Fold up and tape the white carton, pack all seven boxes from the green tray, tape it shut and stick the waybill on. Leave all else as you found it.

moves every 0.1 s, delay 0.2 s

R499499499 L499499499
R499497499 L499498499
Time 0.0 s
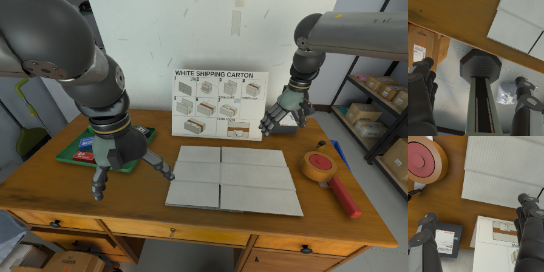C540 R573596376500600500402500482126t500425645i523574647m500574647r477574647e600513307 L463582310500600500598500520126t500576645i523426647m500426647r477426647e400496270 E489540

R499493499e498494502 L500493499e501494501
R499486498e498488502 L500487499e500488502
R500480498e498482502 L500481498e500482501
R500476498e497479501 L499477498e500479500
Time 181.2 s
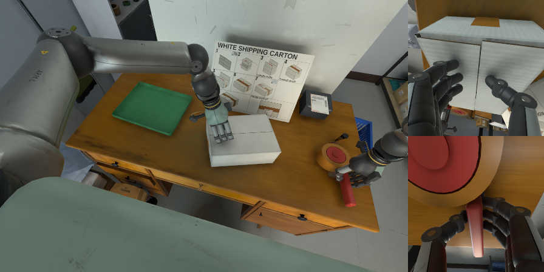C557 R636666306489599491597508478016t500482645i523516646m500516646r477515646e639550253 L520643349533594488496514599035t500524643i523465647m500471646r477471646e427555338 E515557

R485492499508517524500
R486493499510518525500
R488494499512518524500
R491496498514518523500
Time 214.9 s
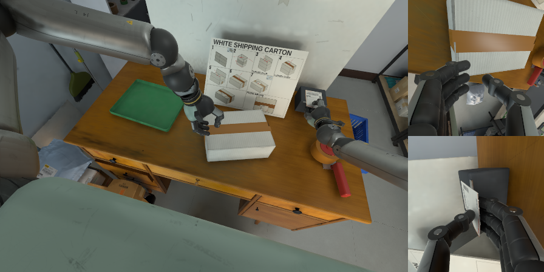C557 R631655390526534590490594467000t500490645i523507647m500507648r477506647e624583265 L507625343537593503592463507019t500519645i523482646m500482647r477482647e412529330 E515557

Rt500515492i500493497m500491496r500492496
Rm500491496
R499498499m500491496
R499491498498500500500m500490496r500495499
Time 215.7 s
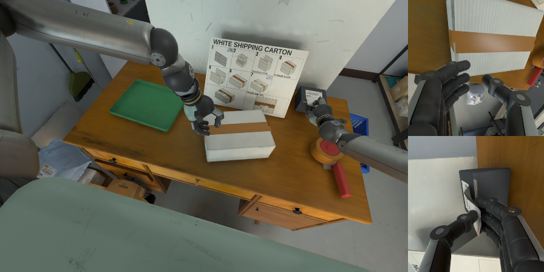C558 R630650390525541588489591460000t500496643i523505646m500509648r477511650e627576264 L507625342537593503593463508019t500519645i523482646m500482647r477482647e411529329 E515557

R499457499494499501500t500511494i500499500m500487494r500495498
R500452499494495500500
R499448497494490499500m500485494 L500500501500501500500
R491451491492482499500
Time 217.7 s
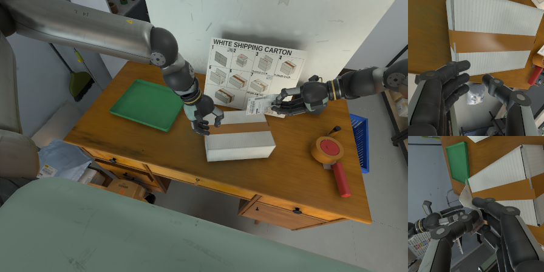C557 R562613354419557517554582484000t500497642i523503646m500509648r477496643e633548265 L507625343537593503593463507019t500519645i523482646m500482647r477482647e412529330 E515557

R472499485503484508500
R485500491502492505500
hold
hold
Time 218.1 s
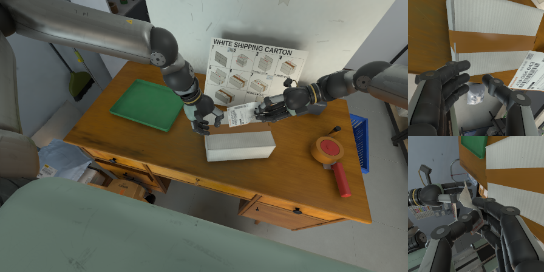C557 R547613346411546495546589503000t500497642i523503646m500509648r477496643e628550273 L507625343537593503593463507019t500519645i523482646m500482647r477482647e412529330 E515557

hold
Rt500511494i500499500m500483492
hold
R499504499500500499500
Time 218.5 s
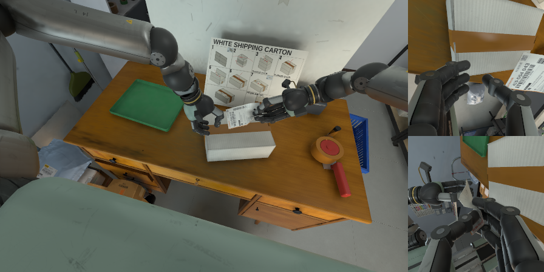C557 R547614345411545494545589503000t500497642i523503646m500509648r477496643e627551274 L507625343537593503593463507019t500519645i523482646m500482647r477482647e412529330 E515557

R498513498500500498500
R497525497500500496500 L505501499t500497500i500503500m500503500r500503500
R497536497500500495500 L515505500t500497499i500501500m500502499r500502499
R498541497500500495500 L528511501t500492497i500504499m500504499r500505498
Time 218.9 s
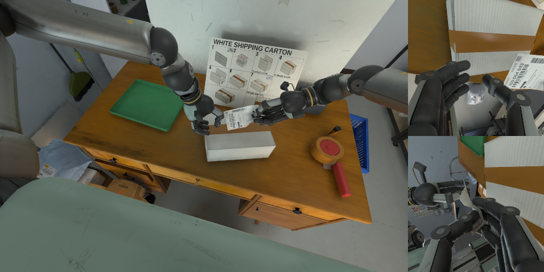C557 R546618345412547494547588503000t500497642i523504646m500509648r477496643e627552275 L507625343537593503593463507019t500519645i523482646m500482647r477482647e412529330 E515557

R498539497500500495500 L539515503t500498500i500502500m500502500r500502500
R499533497 L542518503t500497499m500501500r500502500e544512514
R501525498501500498500 L536520501500499499500t500493498i500504499m500504499r500504499e539512510
R501516498 L524522500t500501500i500499500m500499500r500499500
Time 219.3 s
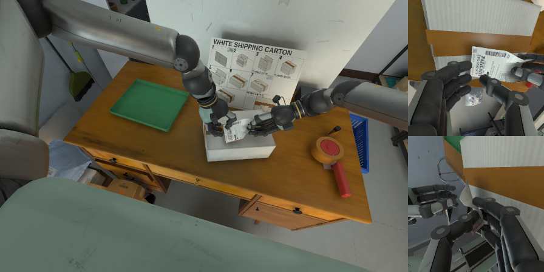C557 R545635344416553493553585503000t500497642i523504646m500509648r477496643e623556278 L520630344537593502593463507011t500514644i523485646m500485646r477486646e423531335 E515557

R499505499 L511522499t500503501i500500501m500500501r500499500
R498500499500500500500 L503520499i500499501r500498501
L499516500
Rt500506497i500499500m500491496 L499510499t500501501
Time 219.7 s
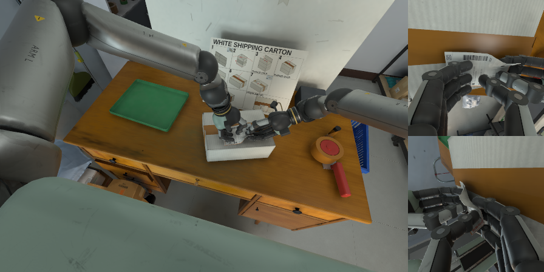C557 R546641344416554494554584504000t500497642i523504646m500509648r477496643e621560279 L529640345537593502592463507010t500514644i523485646m500486646r477486646e435537338 E515557

Rt500499500i500498499m500500501 L499507498t500501501m500499500
R499499499i500498499m500501500 Li500498501
Rt500499500i500499499r500501500 L499505499i500497501m500496501r500498501
Rt500499500i500499499m500501500r500502500 Li500496502r500497502
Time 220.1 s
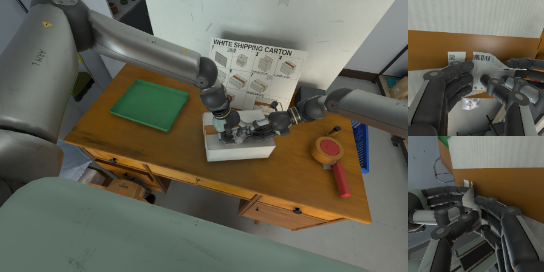C557 R546641344416554494554584504000t500496643i523507648m500510649r477496643e621560280 L530643345538592503592462507010t500516645i523488645m500488646r477488645e437540339 E515557

Rt500499500i500500499m500502500r500503500 Li500495502m500495502r500496502
Rt500495500i500504499m500506500r500506501 Lm500494502
Rt500488501i500509499m500509499r500514502 Li500494502r500495502
Rt500486502i500512499m500511498r500517503 Li500493503m500493503r500494503
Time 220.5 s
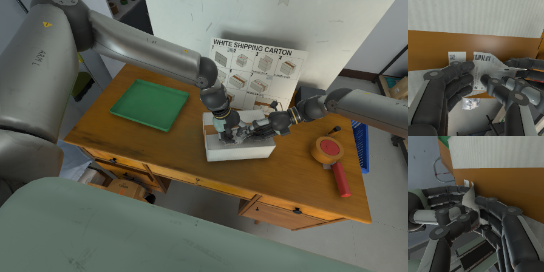C557 R546641344416554494554584504000t500494643i523508647m500511648r477498643e621560280 L530643345538593503592462507010t500517645i523488645m500489645r477488645e437540339 E515557

Rt500490502i500511499m500509498
Ri500507499r500509501 Li500493503m500492503r500494503
Rr500505501 Li500493503r500494503
R507501500t500497501i500505502 Li500492503m500492503r500493503
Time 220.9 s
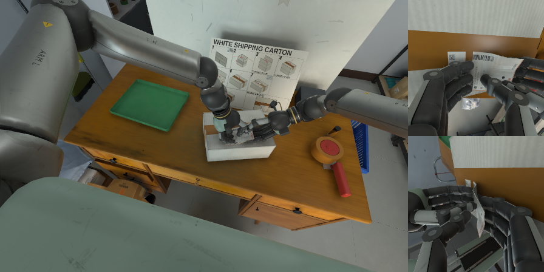C557 R545640344416554493554584504015t500484644i523516645m500516646r477513646e621560280 L530643345538592503592462507011t500516645i523488646m500488646r477487646e437540339 E515557

R515501502 Lm500491503
R523500504t500497501 Li500491503r500492503
R528500505t500499500i500505502m500505500
R530499505500501499500t500499500i500506501m500506500r500502500 Lm500490503
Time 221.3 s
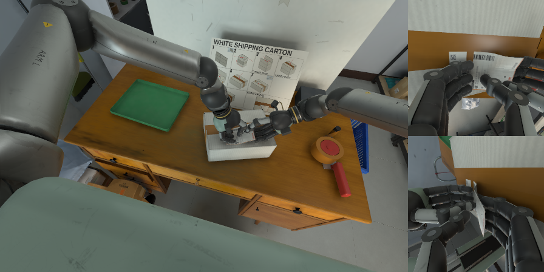C557 R549640345416554493553584504019t500482645i523517646m500518646r477517646e622559280 L531643346539592503592461507011t500516645i523487646m500487646r477488646e437540339 E515557

R529498504i500505501 Li500491503r500491503
R531496504500500498500i500504501r500501500 L497506498499500504500i500490503r500492502
R533493504500500498500m500503501 L498506498499500508500r500492502
R537488504500500497500i500499500m500500501 L499507498499500512500m500490503r500491502
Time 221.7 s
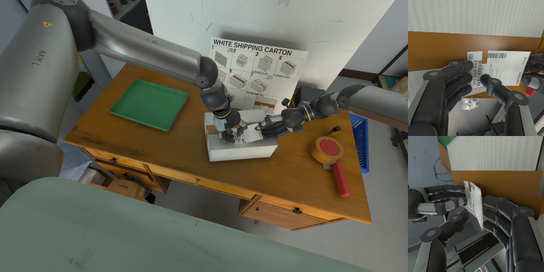C557 R559639347416554494554584504022t500481645i523521647m500520646r477518646e622557280 L530643346538592503592462507011t500516645i523487646m500487646r477487647e437540339 E515557

R540485503500500497500i500497499m500496500 L499508498499500514500
R536485502500500497500i500496499m500495500 L499508498499500515500i500490503
R528489501 L498508498498500514500
R517492501500500498500 L496507498499500510500
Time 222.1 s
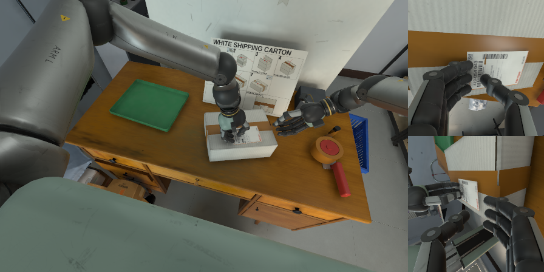C557 R576634348419558494558582504022t500481645i523520647m500520647r477518646e622550279 L531643346520598502598480508012t500516645i523486646m500486646r477486646e451536338 E515557

L495507498499500505500
R499498500
hold
hold
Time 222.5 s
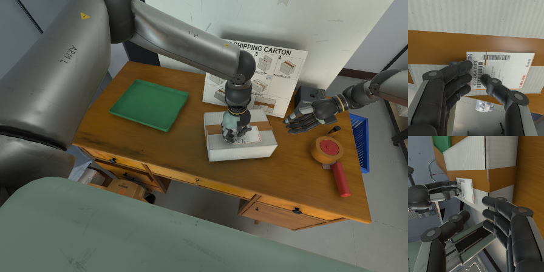C557 R581632348420559494559581504020t500481645i523519646m500518647r477518646e622548279 L531643346511599501599489508013t500516645i523485647m500486646r477485646e458535337 E515557

Lm500490503r500493503
L494506498
L495499499
L498493500
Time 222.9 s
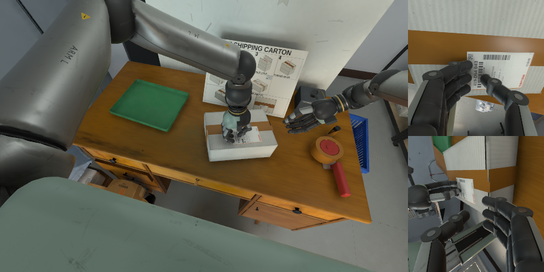C557 R581632348420559494559581504020t500481645i523519646m500518647r477518646e622548279 L531643345511599501599489508013t500516645i523485647m500485647r477485646e458535337 E515557

L506494502i500495501m500496501r500498501
L513497503500499500500i500504498m500505498r500504498
L510504502i500507498m500508498r500506498
L506508501i500507498r500505498
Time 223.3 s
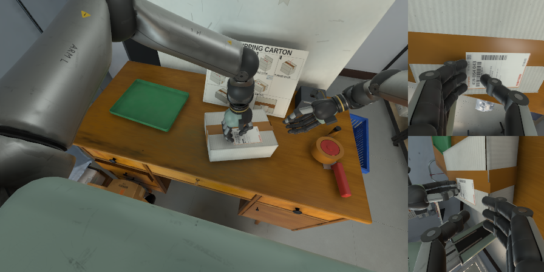C557 R581632348420559494559581504020t500481645i523519646m500518647r477518646e623548279 L533641346511599501599489508021t500516645i523477649m500477649r477479649e459534337 E515557

L510507501i500505499m500505499r500503499
L518504501
L526504501i500502500r500501500
L530504501m500501500r500501500
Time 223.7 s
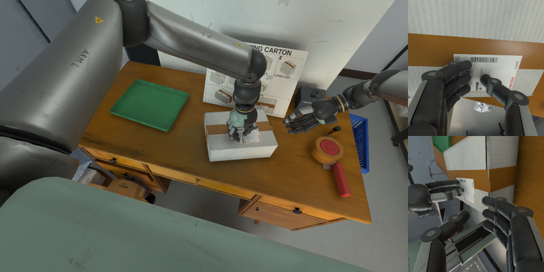C557 R581632348420559494559581504020t500481645i523519646m500518647r477518646e623548279 L539643347510599501599490509013t500516645i523485647m500485647r477485647e467536336 E515557

L531503501r500501500
L530503501
L527503501
L523503500
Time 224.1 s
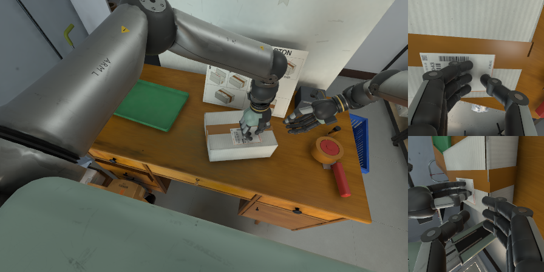C557 R581632348420559494559581504020t500481645i523519646m500518647r477518646e622548279 L552643348510600501599490509011t500516645i523487646m500487646r477486646e479539332 E515557

L514503500i500499501
L505503499m500499501r500499501
hold
Li500499501
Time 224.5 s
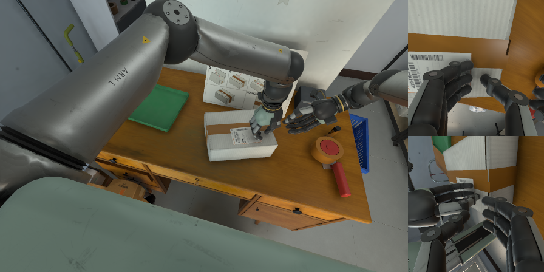C557 R581632348420559494559581504020t500481645i523519646m500518647r477518646e622548279 L558643349510600501599490509012t500516645i523487646m500487646r477486646e485540329 E515557

R499499498t500498500i500501500m500501500r500502500 L499502499i500498501m500498501
R501496492t500494500i500505500m500505500r500505500 L499492499
R504492484t500491500i500508500m500508500r500508500 L499480499r500499501
R506487473t500489500i500511500m500511500r500511500 L499471499
